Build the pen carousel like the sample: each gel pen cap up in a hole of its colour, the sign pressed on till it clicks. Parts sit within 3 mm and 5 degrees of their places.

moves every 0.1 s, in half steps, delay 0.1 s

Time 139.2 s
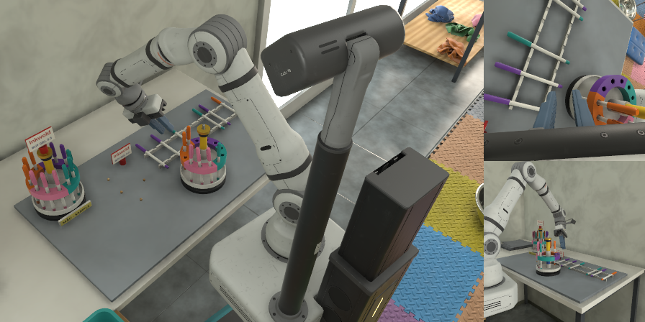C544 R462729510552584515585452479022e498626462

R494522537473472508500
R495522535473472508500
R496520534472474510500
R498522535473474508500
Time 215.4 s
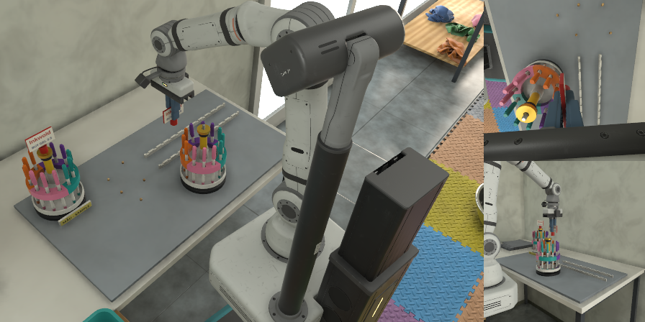C544 R473699493499600500424499565004e541606438

R585452485
R571480488
R552508492
R527520496
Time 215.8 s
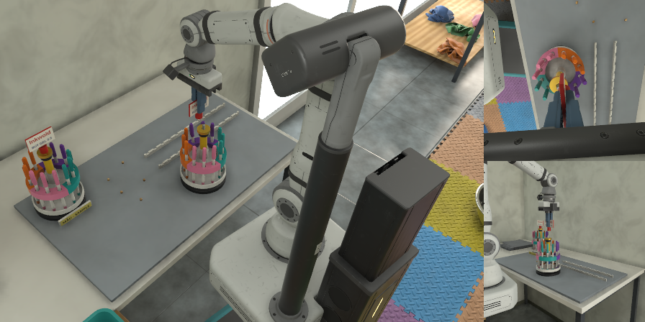C544 R488694490500600500424500565004e552605429

R510516500
hold
hold
hold
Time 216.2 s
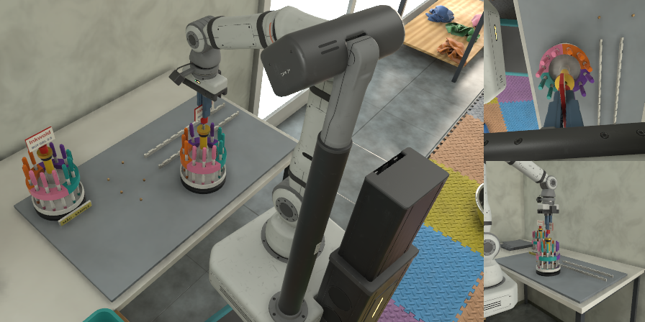C544 R489696490500600500424500565004e552605429

R498506499500498500500
R498512499
R500518500
R500518500
R500520500
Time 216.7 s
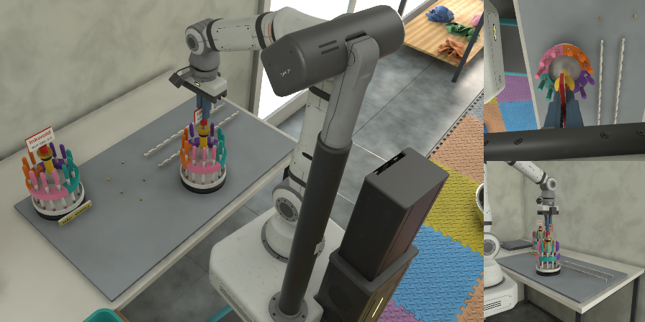C544 R489699490500600500423500564004e551605429

R500518500
R500512500
hold
hold
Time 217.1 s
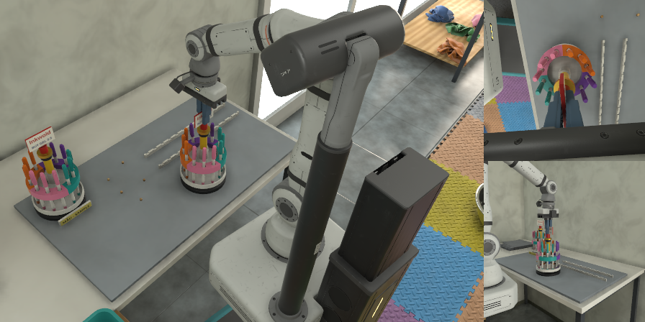C544 R489702490500600500423500564004e550605430

R500508500
R500516500
R500522500
R500528500
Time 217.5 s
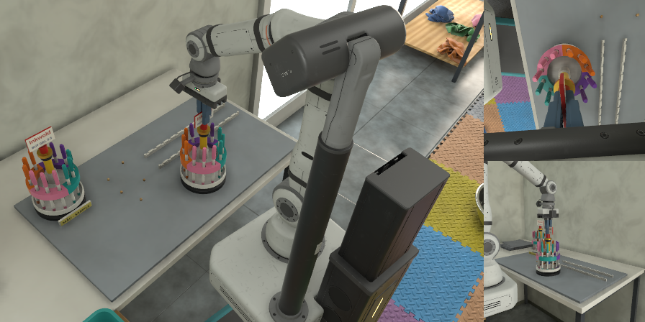C544 R489702490500600500423500564004e550605431

R500528500
R500530500
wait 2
R500516500
R500504500
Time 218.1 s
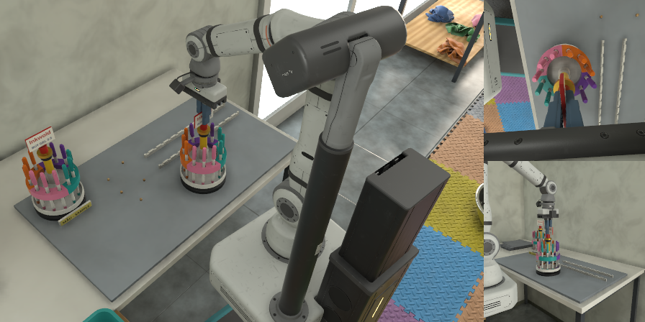C544 R489702490500600500423500564004e550605431

R500500500
R500498500
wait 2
R500498500500500500512
hold
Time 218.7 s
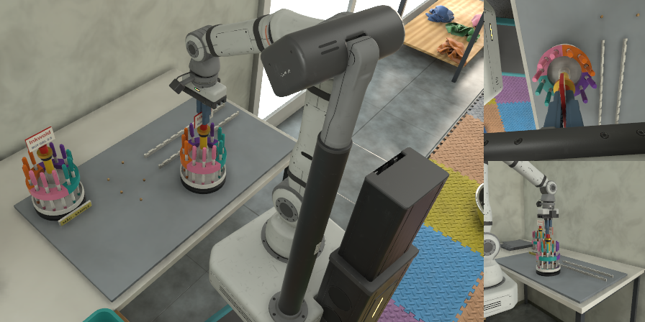C544 R489702490500600500423500564004e550605431

hold
hold
hold
hold
R500476500
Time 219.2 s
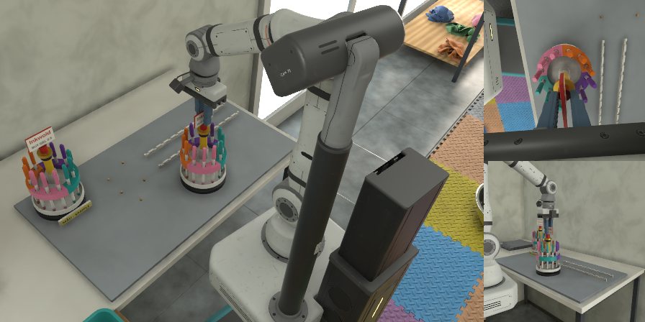C544 R489702490500600500423500564016e550605430

R500450500500500500534
R503430499
R505424496
R515426486
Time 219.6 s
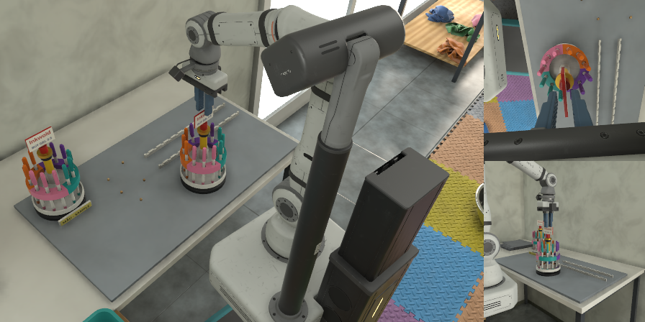C544 R489689490500600500423500564028e554605427

R527436470
R539458461
R539478461
R526494472
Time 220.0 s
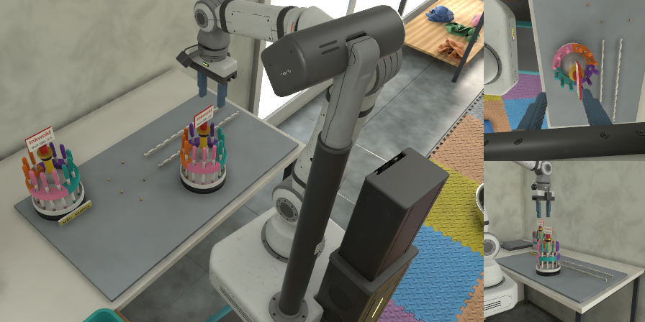C544 R496680483500600500423499564050e563606418

R512498486
hold
hold
R494504508493494500466
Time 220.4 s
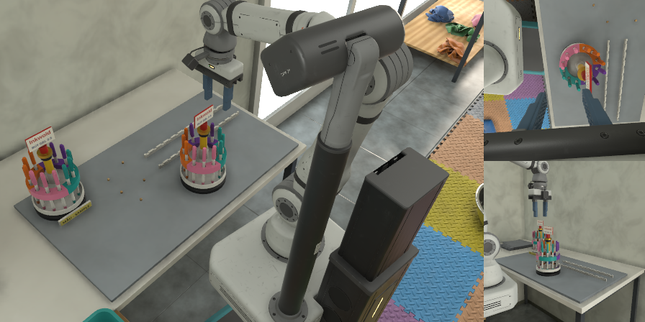C544 R498679481500600500423500564050e564607417

R489508517486486503500
R479512531479480505500
R474514538475476505500
R470518545473474504500
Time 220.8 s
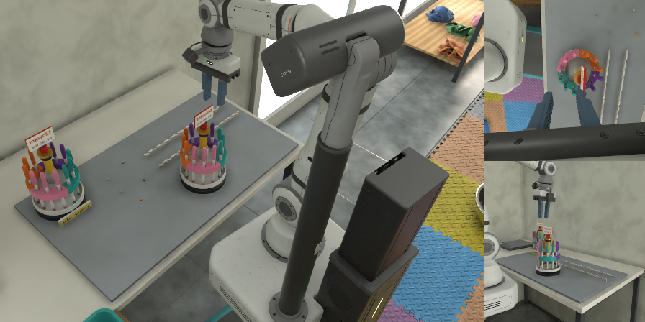C544 R494681487498599487416506554023e555605425

R469522546475474505500
R470522545474474506500
R470524545474474506500
R470528545474476506500
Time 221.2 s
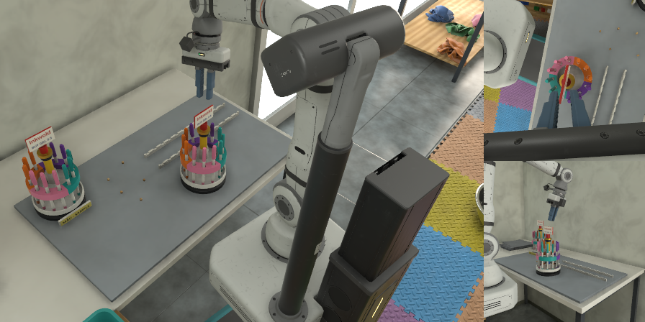C544 R488685495499595470408511537016e545605438

R472530541475476505500
R474532538475474505500
R474536538475474505500
R478542533474476506500
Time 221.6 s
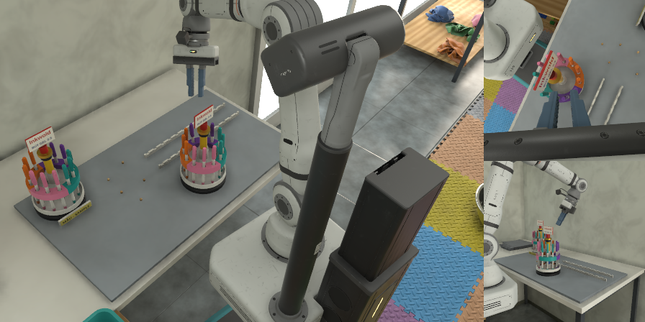C544 R483692504503588453402513517016e533610456

R480546525474476506500
R485552514475474505500
R491554503475474505500
R497552491478478504500
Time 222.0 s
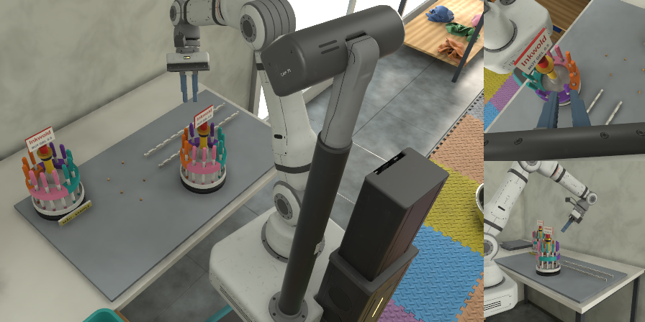C544 R479704508511576437401510494016e521620475

R501544484483484503500
R504528483492492502500
R502514489
R503504495
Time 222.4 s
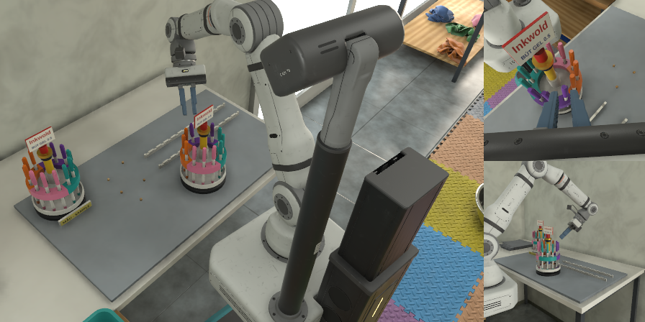C544 R479710505515571432401508486016e518624478

hold
R500500500500500500500
hold
R499502497
R502510489
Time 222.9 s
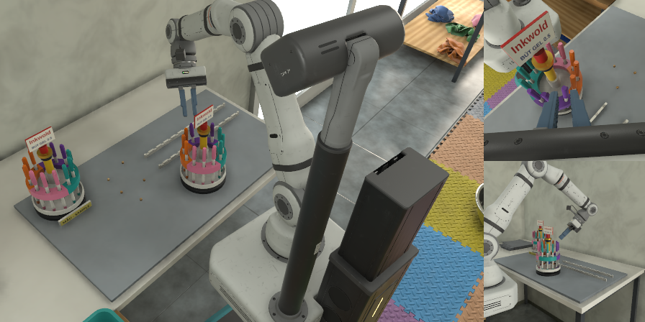C544 R479711505515571432401508486016e518623478

R505520479
R505524475
R503522478
R502512487
